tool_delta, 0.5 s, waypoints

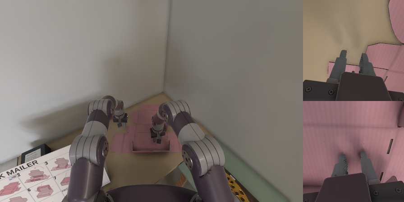R 40 808 452, 0 100 0, 97 0 22, 30. L -219 784 550, -3 100 1, 100 3 0, 30. Base. Camera 823, 0 69 72, 100 0 0

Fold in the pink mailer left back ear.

R500500508500500501500 L501499529501498500500 B500500500
